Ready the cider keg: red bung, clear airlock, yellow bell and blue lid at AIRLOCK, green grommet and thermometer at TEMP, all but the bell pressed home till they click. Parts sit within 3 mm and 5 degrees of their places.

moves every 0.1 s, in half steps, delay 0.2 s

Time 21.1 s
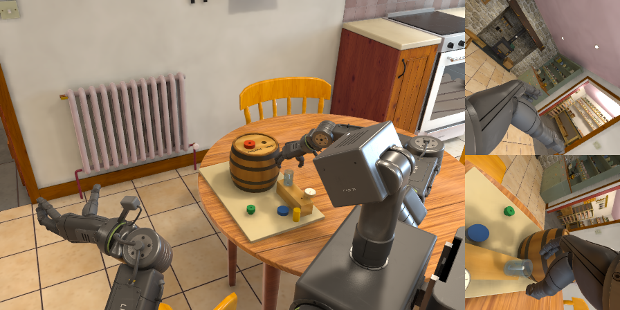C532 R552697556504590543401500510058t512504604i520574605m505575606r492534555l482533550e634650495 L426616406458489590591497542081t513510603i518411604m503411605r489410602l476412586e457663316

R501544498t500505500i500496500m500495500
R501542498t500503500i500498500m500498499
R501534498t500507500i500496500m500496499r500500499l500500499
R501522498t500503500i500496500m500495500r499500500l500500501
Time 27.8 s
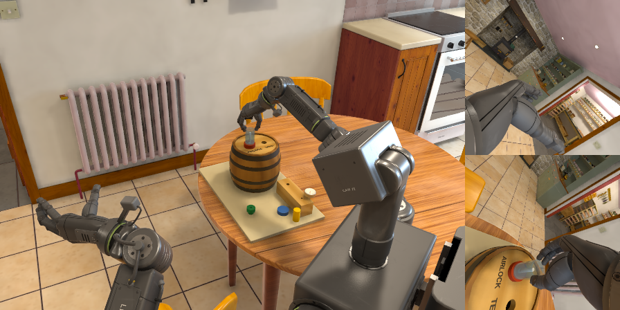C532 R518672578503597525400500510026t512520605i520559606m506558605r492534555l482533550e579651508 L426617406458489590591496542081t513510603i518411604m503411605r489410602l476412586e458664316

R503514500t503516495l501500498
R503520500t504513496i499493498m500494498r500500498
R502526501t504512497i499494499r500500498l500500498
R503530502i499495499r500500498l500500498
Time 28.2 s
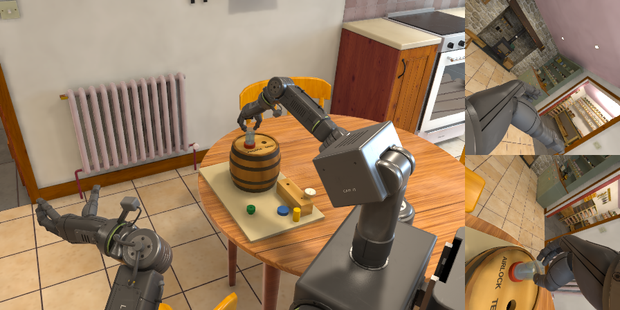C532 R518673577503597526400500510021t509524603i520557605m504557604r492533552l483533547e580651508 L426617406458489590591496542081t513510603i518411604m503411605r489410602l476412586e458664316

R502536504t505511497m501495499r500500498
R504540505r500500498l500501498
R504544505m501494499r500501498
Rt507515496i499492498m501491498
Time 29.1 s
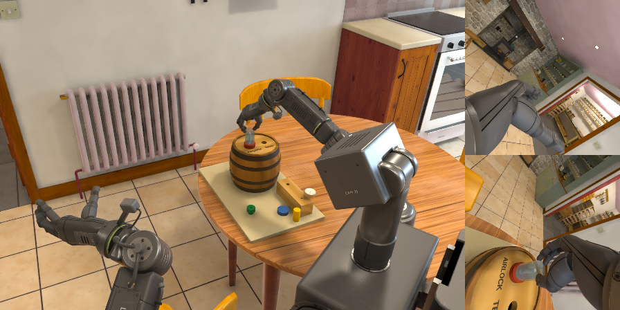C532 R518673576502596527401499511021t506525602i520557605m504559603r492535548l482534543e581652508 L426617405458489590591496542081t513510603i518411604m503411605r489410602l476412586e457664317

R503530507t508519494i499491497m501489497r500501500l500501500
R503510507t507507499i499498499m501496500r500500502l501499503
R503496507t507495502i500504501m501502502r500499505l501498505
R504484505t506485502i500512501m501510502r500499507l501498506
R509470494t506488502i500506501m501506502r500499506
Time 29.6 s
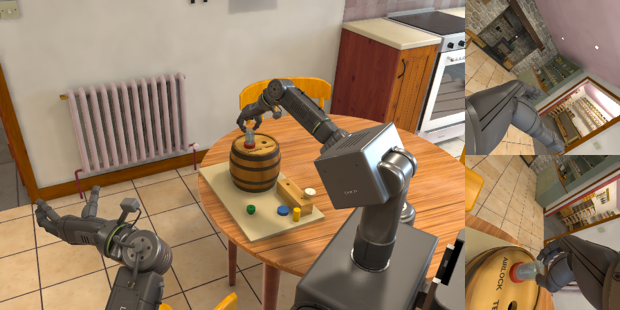C532 R518673577503596527401500510021t507525602i520558604m505559603r492535548l482535544e580652508 L426617405458489590591496542081t513510603i518411604m503411605r489410602l476412586e457664317

R521454478t505483502i500509500m500508501l500500503e536486501
R537450451502504501500t502492501i500504500m500504500e583492507
R558466418500506500500t500497500i500503500l500500501e631502502
R572494394499508502500e656516495
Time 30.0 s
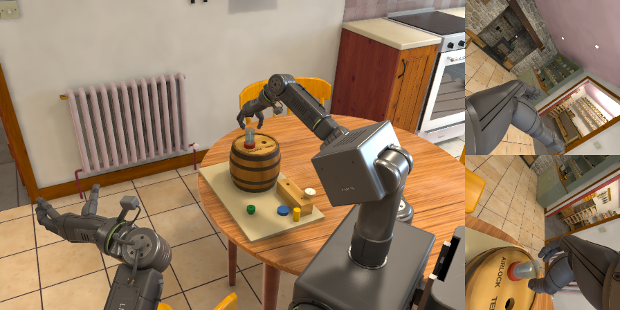C532 R519669576503597526401500510044t514510605i520567606m505567606r492534555l482533550e581650508 L425617406458489590591496542081t513510603i518411604m503411605r489410602l476412586e458664316

R580520380497508500500e660518481
R581540379497508500500
R577560381496508499500
R573576387496510499500
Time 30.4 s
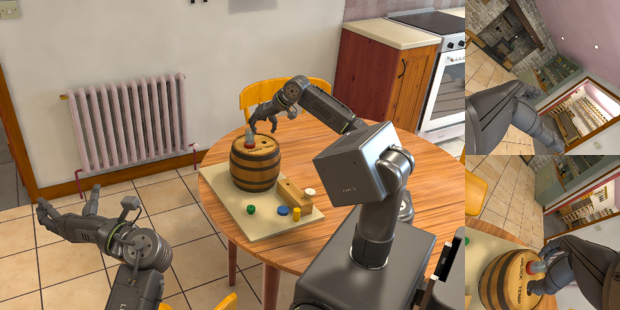C532 R530667561504596527401500515047t513509604i520569606m505569605r492534555l482533550e604651507 L426616406458489590591497542081t513510603i518411604m503411605r489410602l476412586e458664316

R570588395496510499500
R566596400497510500500
R565600401497508500500
R564600403497508500500
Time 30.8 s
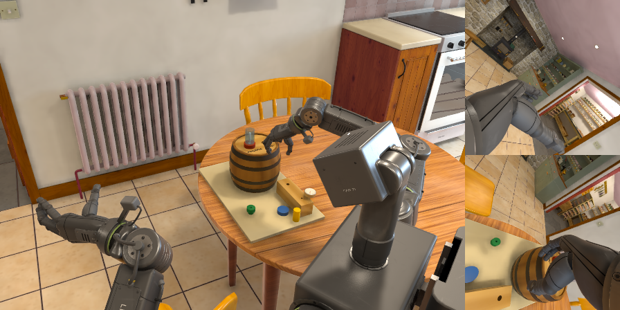C532 R542679543506596526402500520047t513509604i520569606m505569605r492534555l482533550e626653500 L426616406458489590591497542081t513510603i518411604m503411605r489410602l476412586e457664316

R563600405497508500500
R555598416497508500500
R542598437
R526584460
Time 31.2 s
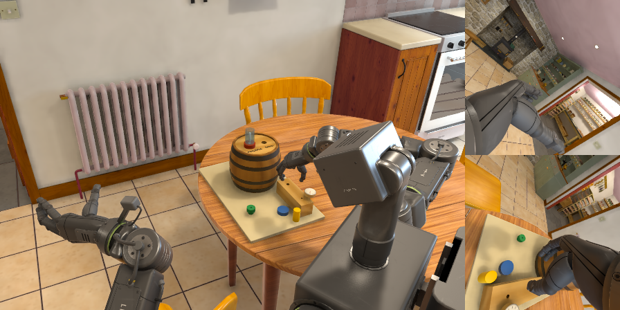C532 R552695529507596526403500525047t513509604i520569606m505569605r492534555l482533550e641650490 L426616406458489590591497542081t513510603i518411604m503411605r489410602l476412586e457664316

R513566478
R505544489
R502524497
hold
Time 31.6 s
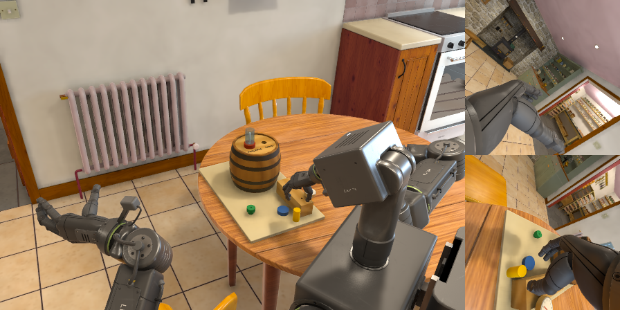C532 R556708522507597525404500527047t513509604i520569606m505569605r492534555l482533550e645648485 L426617406458489590591496542081t513510603i518411604m503411605r489410602l476412586e457664317

R501504498
hold
hold
hold
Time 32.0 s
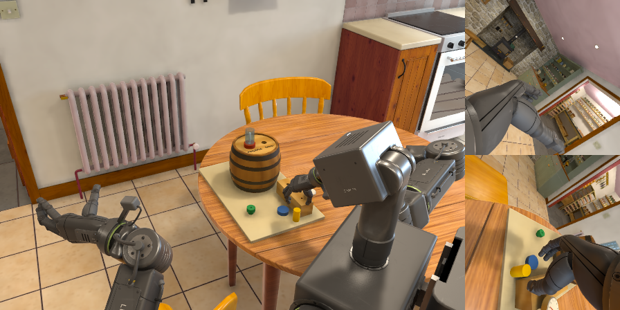C532 R556711522507597524404500527047t513509604i520569606m505569605r492534555l482533550e645648486 L426617406458489590591496542081t513510603i518411604m503411605r489410602l476412586e457664317

hold
R501508498t499506500i500495500m500495500
R501520498
R501534498i500495500m500495500
R500542500t500504500i500495500m500495500
R501542498t501503500i500497500m500498500
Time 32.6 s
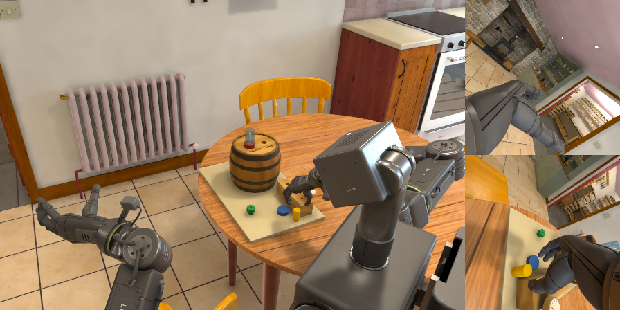C532 R556712522507597524404500527040t512513604i520566606m505566605r492534555l482533550e644648486 L426617406458489590591496542081t513510603i518411604m503411605r489410602l476412586e457664317

R503536500t500501500i500497500m500498500
R503524500t500504500i500494500m500495500
R501512498t500504500
Rt500505500i500494500m500495500
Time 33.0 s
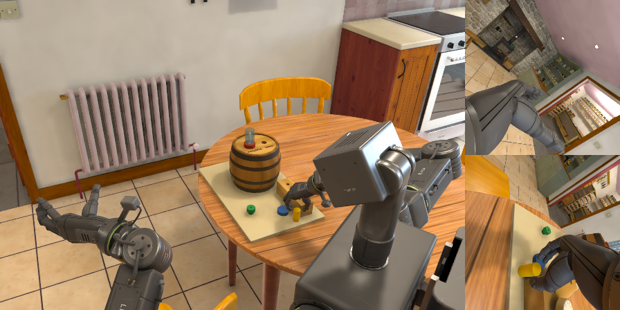C532 R556719522507597524404500527033t513517604i520561606m505562605r492534555l482533550e643649488 L426617406458489590591496542081t513510603i518411604m503411605r489410602l476412586e457664316

Rt500504500i500494500m500495500
Rt500504500i500494500m500495500
Rt500505500i500494500m500495500
Rt500500499i500498500
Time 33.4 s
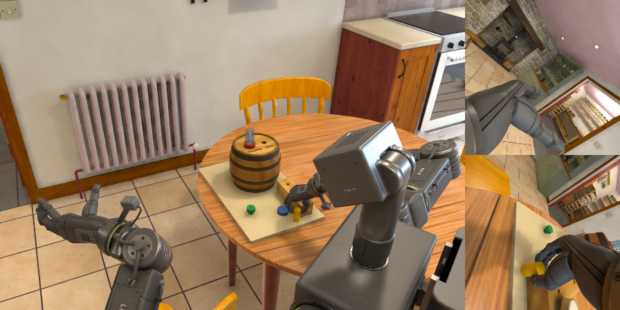C532 R556720522507597524404500527022t513521605i520554606m505557605r492534555l482533550e642649488 L426617406458489590591496542081t513510603i518411604m503411605r489410602l476412586e457664316

Rt500506499i499497499m500498499
R501494498t501511497i499495498m500496498r500500498l500500498
R501486498t501515496i499494497m500495497
R500466500r500500497
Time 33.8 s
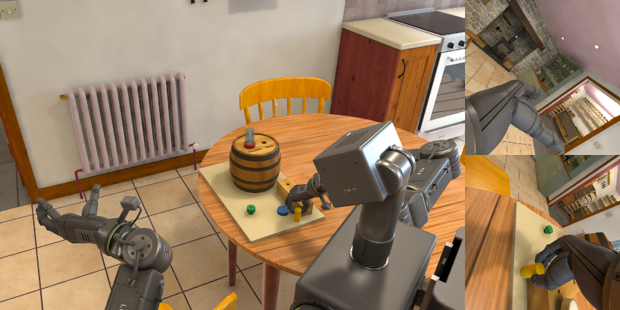C532 R556720522507597524404500527019t512521605i520551606m505553606r492534555l482533550e642649488 L426617406458489590591496542081t513510603i518411604m503411605r489410602l476412586e457664316

R499442502502502501500t502514497i499493498m500493498l501500498
R494416508t502513497m499493498r500500498
R487392518500504500500r500500498l501500498e505502496
R478378531500506500500
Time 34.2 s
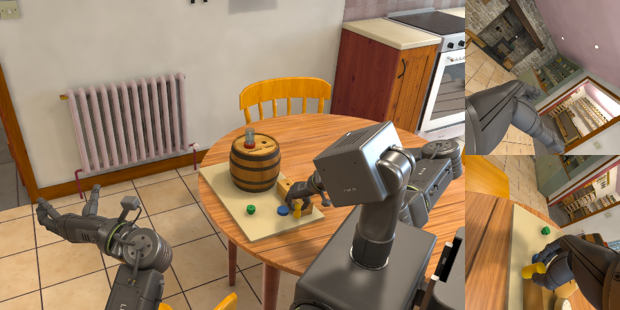C532 R556717522507597524404500527016t512523604i520551605m506554605r492534553l482533548e643648487 L426617406458489590591496542081t513510603i518411604m503411605r489410602l476412586e457664316

R470372542500506500500r500500498l500500498
R464372551499508502500
R462374554499508502500r499500498l500500498
R461374555
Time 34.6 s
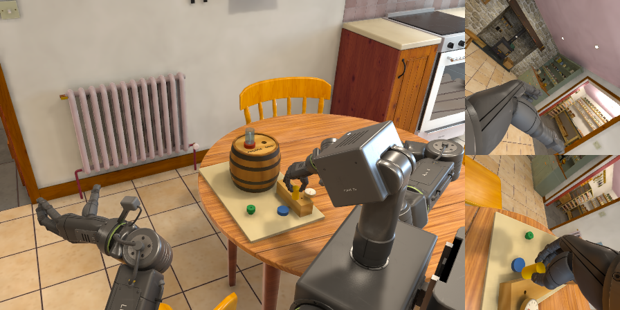C532 R554701526508597525404500530016t513523604i520551606m505553606r492534551l483533546e643649488 L426616406458489590591496542081t513510603i518411604m503411605r489410602l476412586e458664316

R460374557500506500500
R457378560500508500500r500501499l500501499
R453384567500508500500
R446398577500508503500
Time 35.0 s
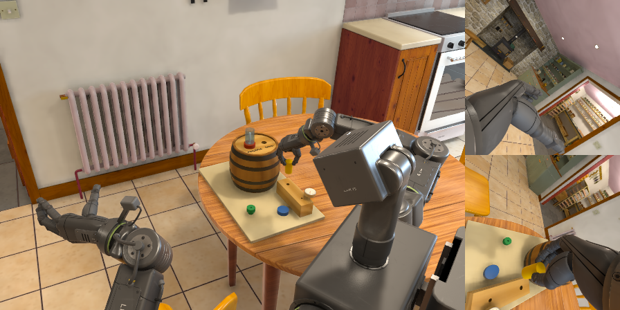C532 R547678536508597523406500533016t513523604i520551606m505553606r492534549l482533544e634651495 L426617406458489590591496542081t513510603i518411604m503411605r489410602l476412586e458664316

R439414586500508503500e383480547 Le499500502
R431436598502510501500r500501499l500501499e381464536
R425456606503510500500e381448526
R421474611503508500500e375442517
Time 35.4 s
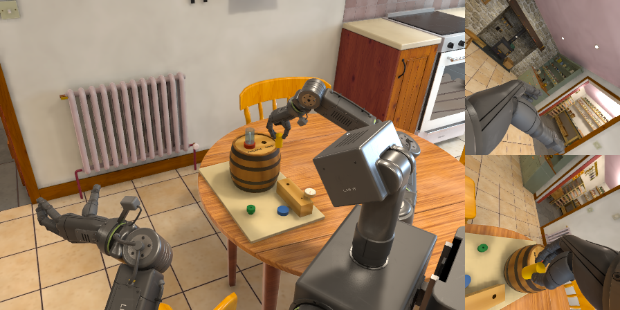C532 R540663547508597522407500537016t513523604i520551606m505553606r492534548l482534543e617651504 L426617406458489590591496542081t513510603i518411604m503411605r489410602l476412586e458664316

R422484614503508500500e366440506
R432498603504508501500
R445514584
R465528556
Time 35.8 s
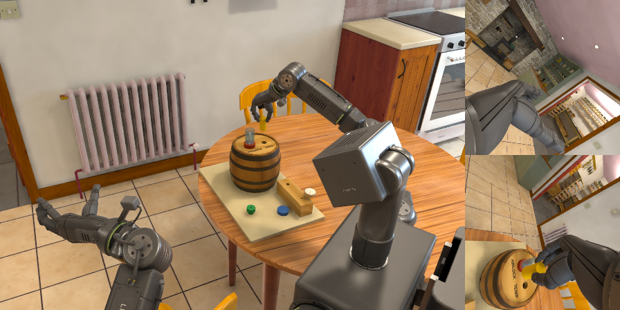C532 R525656566509598520409500541016t513523604i520551606m505553606r492535547l482535543e596643507 L426617406458489590591496542081t513510603i518411604m503411605r489410602l476412586e458663316

R482534532
R494528515
R501518506
R502510501
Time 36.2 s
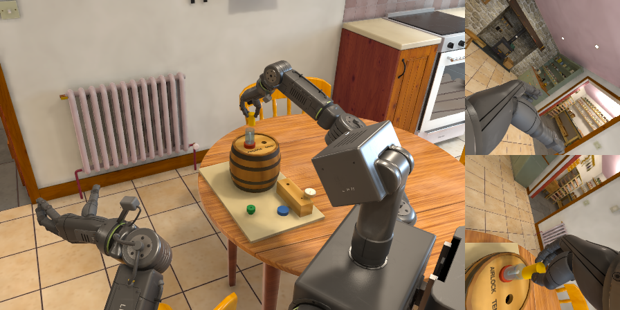C532 R518658576510597520410500543016t513523604i520551606m505553606r492535547l482535543e582640507 L425617406458489590591496542081t513510603i518411604m503411605r489410602l476412586e458663316

hold
hold
hold
hold
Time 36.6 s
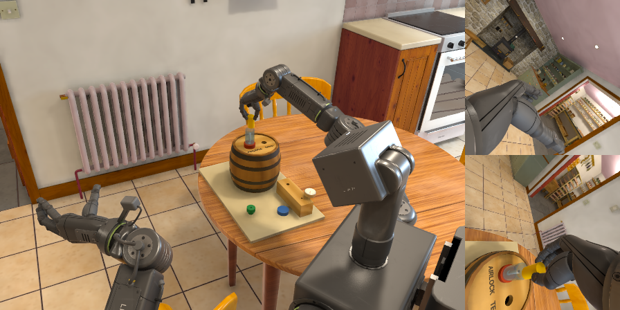C532 R518661578510597522410499544016t513523604i520551606m505553606r492535547l482535543e582641507 L426617406458489590591497542081t513510603i518411604m503411605r489410602l476412586e458663316

hold
R502500497496500502500
R501502496492500504500
R500506497490500507500
R500508497487500508500
R500510497
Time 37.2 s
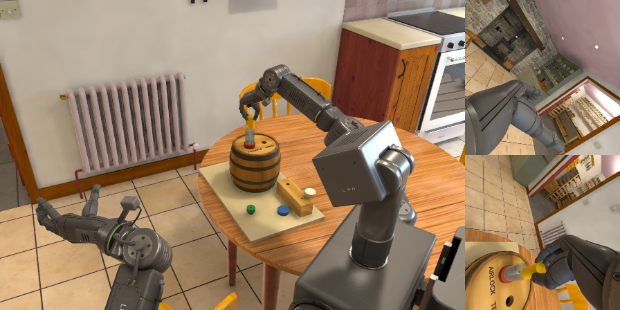C532 R518662578509598520410499544016t513523604i520551606m505553606r492535547l482535543e582641507 L426617406458489590591496542081t513510603i518411604m503411605r489410602l476412586e458663316

R502512497
R502512497
R502512497
hold
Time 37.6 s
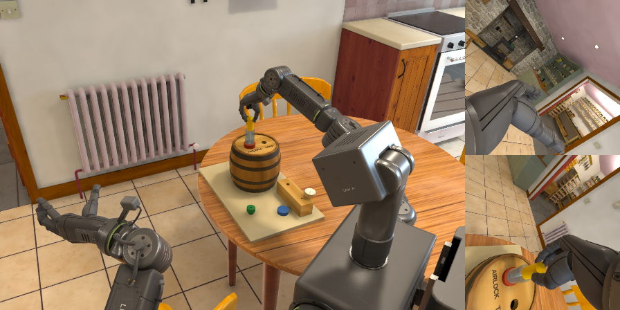C532 R517663577506599515410499544016t513523604i520551606m505553606r492535547l482535543e580642507 L426617406458489590591496542081t513510603i518411604m503411605r489410602l476412586e458663316

hold
hold
hold
R502504497
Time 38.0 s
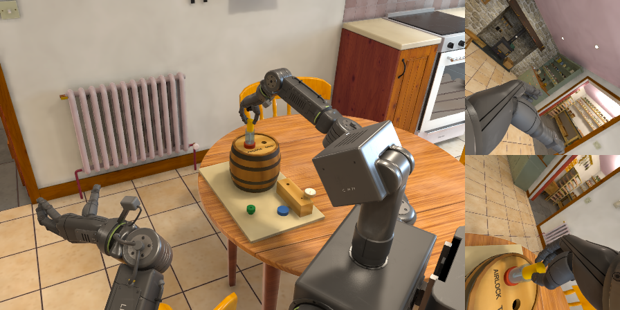C532 R517665577505599514410499544016t513523604i520551606m505553606r492535547l482535543e581643507 L426617406458489590591496542081t513510603i518411604m503411605r489410602l476412586e458663316

R502512497
R501520498
R501526498
R501526498
R502522497t501510498i499494498m500495498r500501500
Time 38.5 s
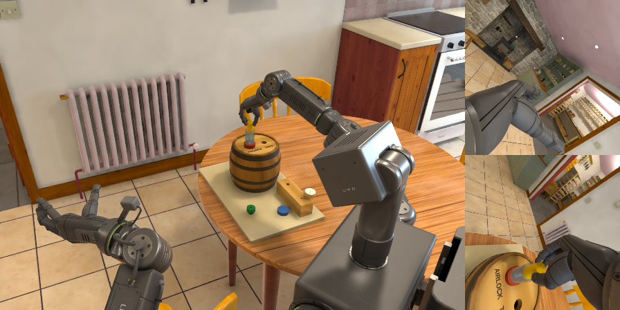C532 R517667577505599514410499544016t513523604i520551606m505553606r492535547l482535543e582644507 L426617406458489590591496542081t513510603i518411604m503411605r489410602l476412586e458663316

R502514497t500503499i499498499m500498499
R502508497t500499500i500501500m500501500r500499500
Rt500499500i500502500m500502500r500499500
Rt500499500i500502500m500502500
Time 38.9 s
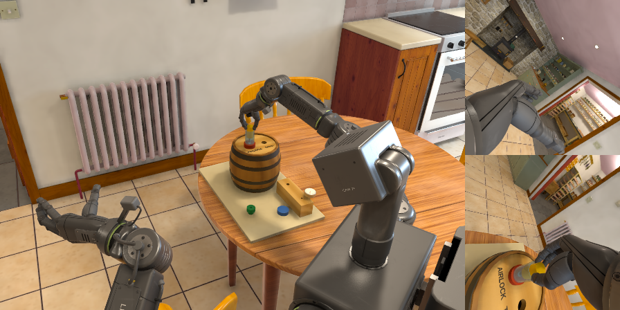C532 R517671577505599514410499544017t512522605i520551605m505553606r492536547l482535543e583646508 L426617406458489590591496542081t513510603i518411604m503411605r489410602l476412586e458663316

Rt500498500i500503500m500502500
Rt500495500i500507500m500505500r500500501l500500501
Ri500508500m500505500r500498502l500499501
Rt500498500r500499505l500499503
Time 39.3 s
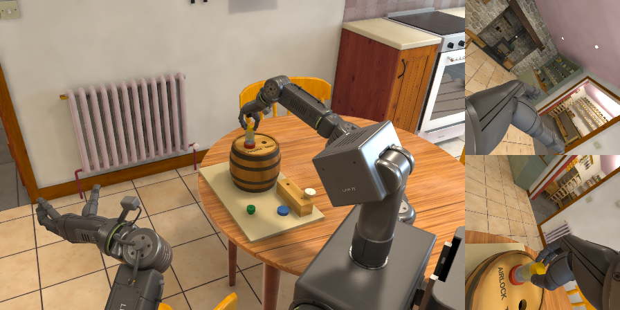C532 R517671577505599514410499544022t512520605i520554606m505556606r492535547l482535543e583646508 L426617406458489590591496542081t513510603i518411604m503411605r489410602l476412586e458663316

Rr500499504l501497504
R501494498t500498500i500503500m501503500l501499505
R501484498r500500502
R505470489t500496500i500504500m500504500
